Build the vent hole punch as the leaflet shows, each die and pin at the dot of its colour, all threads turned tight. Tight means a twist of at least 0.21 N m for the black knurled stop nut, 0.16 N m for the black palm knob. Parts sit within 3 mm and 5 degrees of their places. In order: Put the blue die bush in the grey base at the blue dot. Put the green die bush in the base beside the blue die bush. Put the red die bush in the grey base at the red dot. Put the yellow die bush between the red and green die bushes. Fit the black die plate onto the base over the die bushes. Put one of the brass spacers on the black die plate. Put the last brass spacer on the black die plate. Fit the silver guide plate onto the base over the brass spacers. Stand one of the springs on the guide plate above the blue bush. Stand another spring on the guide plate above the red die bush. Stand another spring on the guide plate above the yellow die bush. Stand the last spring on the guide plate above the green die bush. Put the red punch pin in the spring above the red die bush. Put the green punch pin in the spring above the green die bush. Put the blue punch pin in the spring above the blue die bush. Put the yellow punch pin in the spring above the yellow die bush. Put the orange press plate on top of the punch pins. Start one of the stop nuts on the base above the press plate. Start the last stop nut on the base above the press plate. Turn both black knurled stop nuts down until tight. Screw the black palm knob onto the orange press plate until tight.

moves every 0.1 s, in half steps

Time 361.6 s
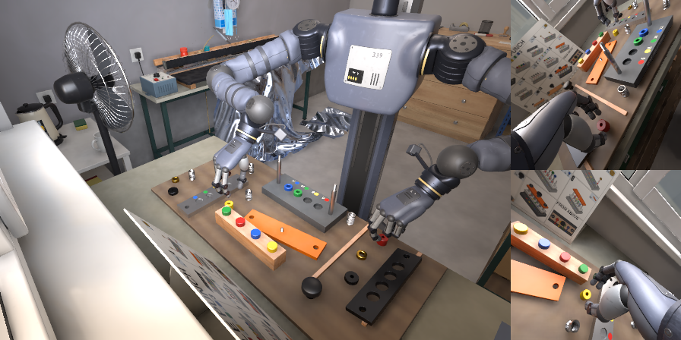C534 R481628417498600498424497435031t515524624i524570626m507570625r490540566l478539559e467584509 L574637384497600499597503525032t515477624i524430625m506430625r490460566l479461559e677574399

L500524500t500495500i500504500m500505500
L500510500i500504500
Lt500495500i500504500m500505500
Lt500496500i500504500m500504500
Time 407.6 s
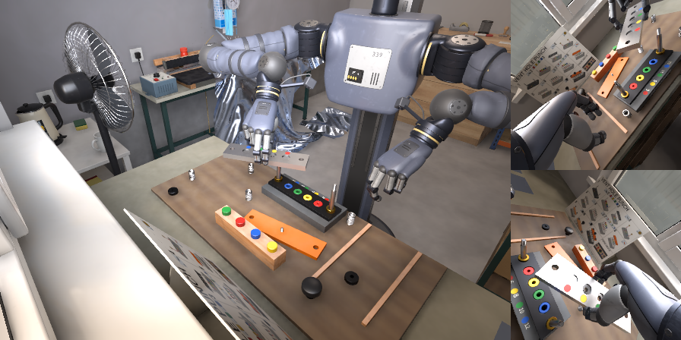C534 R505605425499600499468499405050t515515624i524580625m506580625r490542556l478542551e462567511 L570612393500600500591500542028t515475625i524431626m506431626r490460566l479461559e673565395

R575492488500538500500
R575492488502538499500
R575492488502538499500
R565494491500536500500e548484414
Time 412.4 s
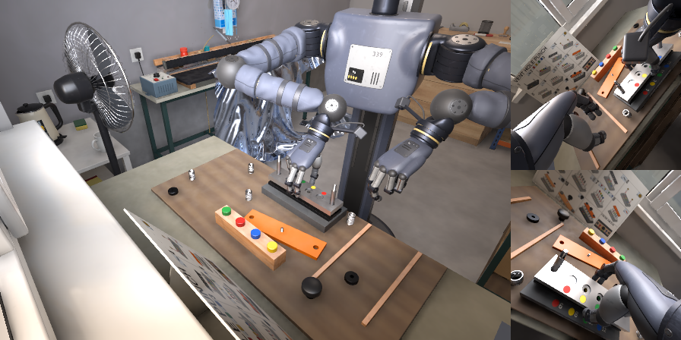C534 R529630421499600500426499432057t515511624i524583625m507583626r490543556l478542551e479569479 L571612393500600500591500542028t515475625i524431626m506431626r490460566l479461559e673564395

R500502500t500496500i500502500m500502500r500499504l500498505
R500498500t500505500i500495500m500495500r500498510l501498508e499492498
R501482502t500512500i500488500m500488500e496484500
R499460503500496500500t500512500i500488500m500488500e493474504
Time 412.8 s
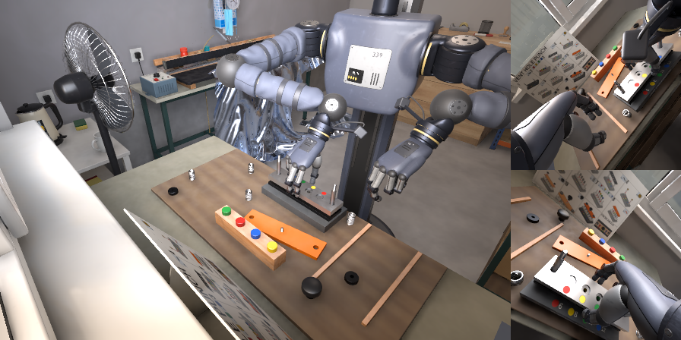C534 R529628421499600500426499432053t515513625i524581625m507581626r490540565l479539559e479567478 L570612393500600500591500542028t515475625i524431626m506431626r490460566l479461559e673565395

R490444512500492500500t500511500i500488500m500498500e479468520
R478440523500486500500t500508500i500495500m500505500e467464537
R466452538500480500500t500503500i500496500e454466560
R456464550500476500500t500499500i500499500m500498500e447468580
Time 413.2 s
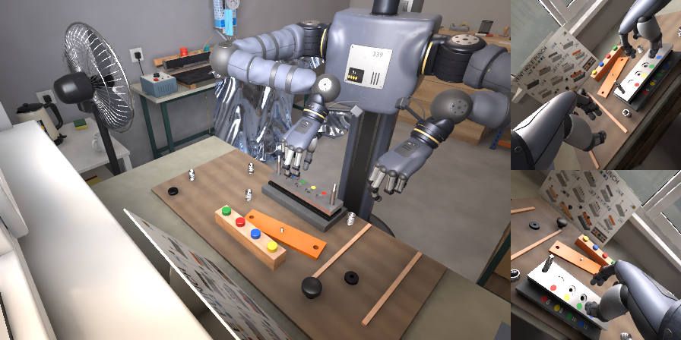C534 R525617425499600499433499425037t515523625i524571625m507580626r490540566l479539560e473560486 L571612393500600500591500542028t515475625i524431626m506431626r490460566l479461559e673564395

R445470563500474500500t501506498i499495499m500492498r500500499l500500499e441472607
R436470572500474500500t500502500i500499500m500496500r500499500l500499500e443478629
R431468576500474500500m500495500r500499500e450478647
R431468576500474500500m500496501r500500501
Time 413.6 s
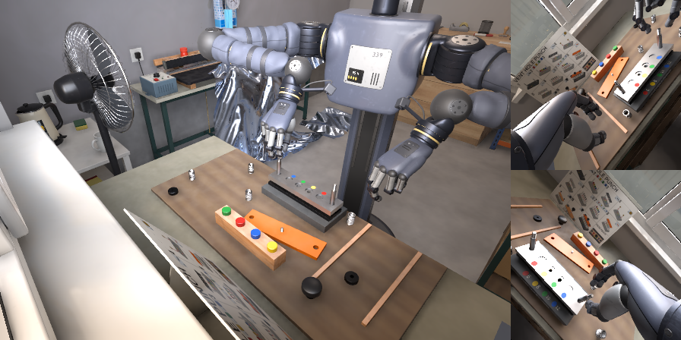C534 R512610440499600499449498414031t515525624i524568625m507575625r490540566l478539560e461555512 L570612393500600500591500541028t515475625i524431626m506431626r490460566l479461559e673564395

R431472576499472498500m500495500
R432476574499472498500t500506498i500497499m500498499r500501499l500501500
R438492566498470501500t500500499i499500500m500498500r500500499
R446514557498468501500t500499500i500501500
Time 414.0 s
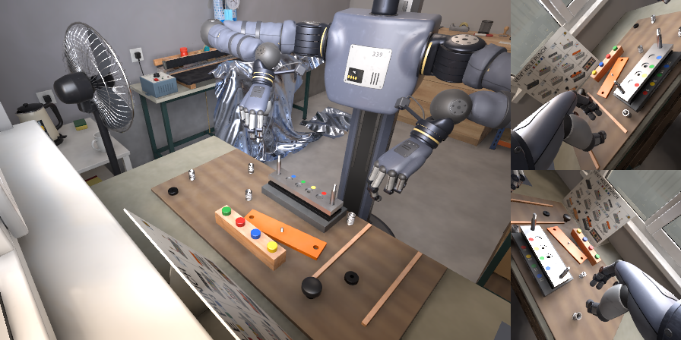C534 R498606455499600497468497405025t515528623i524567625m507570625r490540566l478539560e460555547 L570612393500600500591500542028t515475625i524431626m506431626r490460566l479461559e673564395

R461548543500470500500
R474574527500472500500
R485590515500474500500l501500500
R494588505500476500500
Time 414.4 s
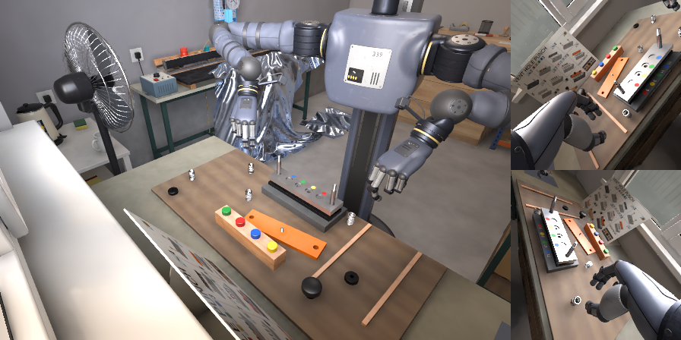C534 R492620462500600497489497401029t515525624i524569625m507569625r490540566l478539560e464559561 L570612393500600500591500542028t515475625i524431626m506431626r490460566l479461559e673564395

R499568503500482500500
R500544500500490500500
R500524500500494500500
R502512499
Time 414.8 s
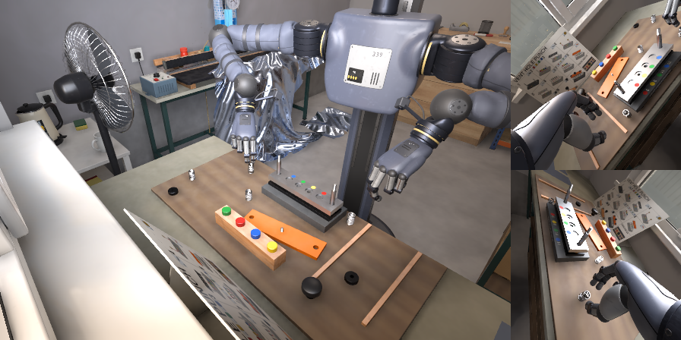C534 R492631462501600497499497400029t515525624i524569625m507569625r490540566l479539560e464562560 L570612393500600500591500542028t515475625i524431626m506431626r490460566l479461559e673564395

R502506499
R500502500
hold
hold
hold
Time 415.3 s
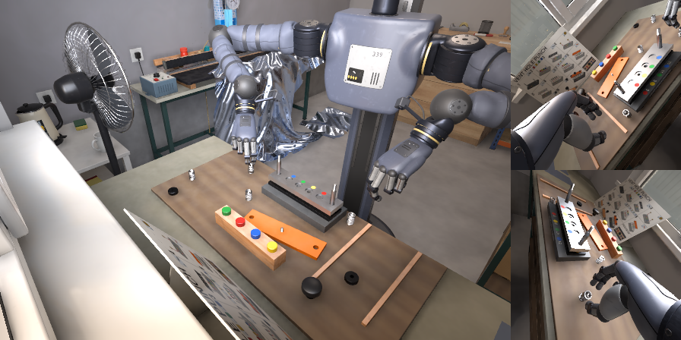C534 R492631462501600497499497400029t515525624i524569625m507569625r490540566l479539560e464562560 L570612393500600500591500542028t515475625i524431626m506431626r490460566l479461559e673564395

R502512499499500503500e497500495
R504526498e495502487
R504532498
R499528498t500504500i500496500m500495500
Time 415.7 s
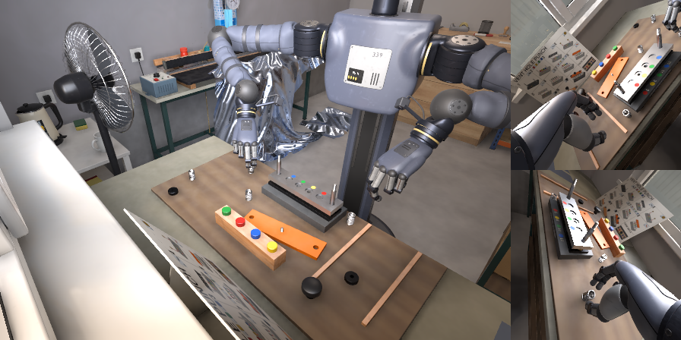C534 R492636461499600497499497400029t515525624i524569625m507569625r490540566l479539560e463562558 L570612393500600500591500542028t515475625i524431626m506431626r490460566l479461559e673565395

R500520500t500505500i500495500
Rm500494500
Rt500504500i500495500m500495500
R500500500t500504500i500496500
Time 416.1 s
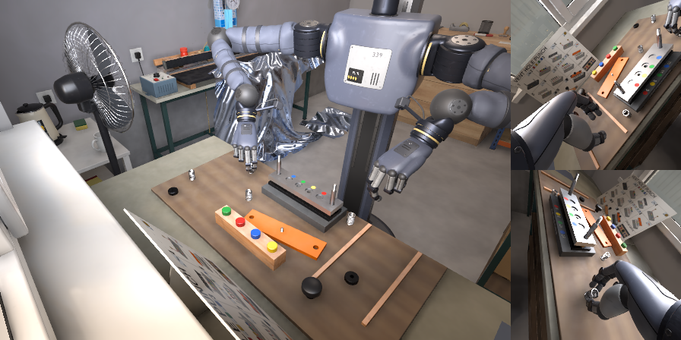C534 R492638461499600497499497400018t515530624i524564625m507563626r490540566l479539560e463563557 L570612393500600500591500542028t515475625i524431626m506431626r490460566l479461559e673565395

Rt500499500i499500500m500499500
Rt501508498i499497499m500495498r500500499l500500499
R500496500r500500497l500500497 L498502501t500501500
R500478500t500507498 L492512506500494500500
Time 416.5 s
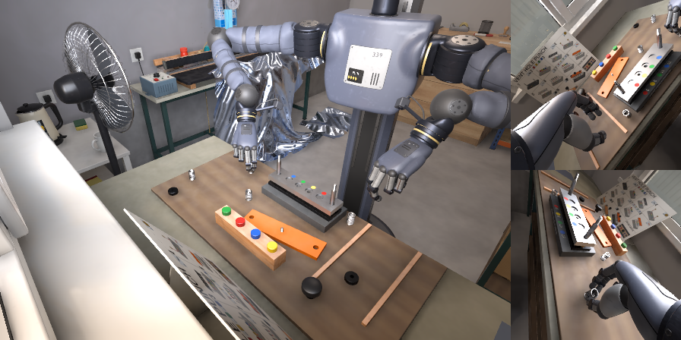C534 R492638461500600497499497400014t516532624i523561625m507561625r490540565l479539558e463563557 L570612393500600500591500542028t515475625i524431626m506431626r490460566l479461559e673565395

R500454500t500507498i500497499m499495498r500500497 L484526513500486500500
R502426499t500508498i500496499m499494498r500500497l501501498 L474544520498478501500
R504406495t500509498l501501498 L466554526499472503500
R516402483r500500497l501501498 L463558528499468503500
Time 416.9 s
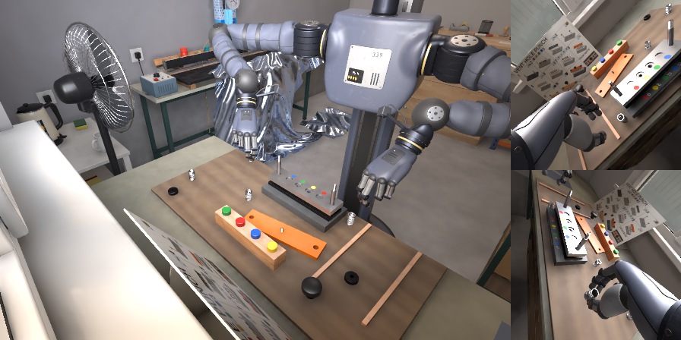C534 R493624461499600497499497400013t515532624i524560625m506560625r490540561l479540555e464560560 L565621397499600500584501555029t515476625i524431626m506431626r490460566l479461559e666570392

R530408466t501510497i499496499r500501497l500500498 L464556526499470503500e434544485
R546422449t500507498i499497499m500496498l500500498e479470425 L472546519498476501500e445536490
R560440433t500506498i499498499r500501498l500500498e476468397 L483530511498484501500e464524496
R569458424t500505498r500501498l500501498e482472374 L492516506498490501500
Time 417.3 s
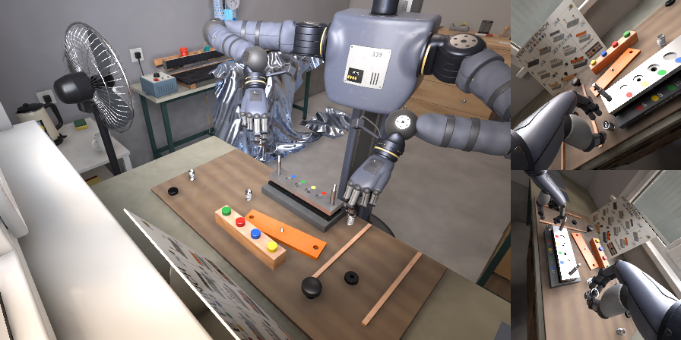C534 R501607451499600497499497400013t515532624i523561625m506560625r490541558l479540553e460554546 L559630401498600498573502569029t515476625i524431626m506431626r490460566l479461559e654578390

R574474421t500505499m500497499e489480370 L497508504
R570498423t500506499r499502499e500492374 L499504503
R563528431t500508498i500497500m500496499e511508382
R544560450m500495498e510532416
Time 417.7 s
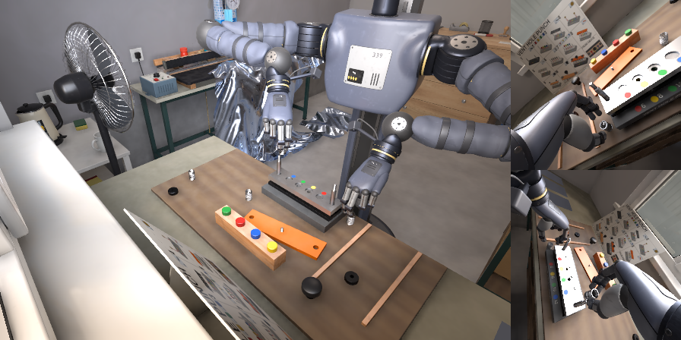C534 R516606435499600497499497400013t515532624i523561625m506560625r490542557l478541552e460552519 L559631402498600498571503570029t515476625i524431626m506431626r490460566l479461559e653579389

R525580474t501510497i500496499m500494498r500501499e506544452
R509572491499500498500i499495498
R502550499
R498528501t500508498i499496499
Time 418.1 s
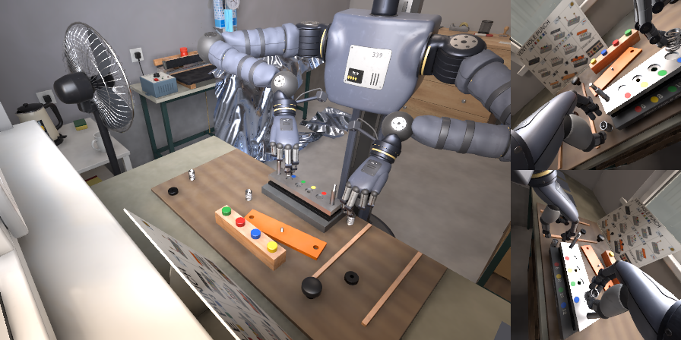C534 R520620431500600497499497400012t515532624i524560625m506560626r490543556l478541551e461560512 L559631402498600498571503570029t515476625i524431626m506431626r490460566l479461559e653579389

R501514502t500505499i500498500m500496499
Rr500499501
R500502500t500505499r500499502l500500501
R498500501t500504499i499499499m500497498l501499502
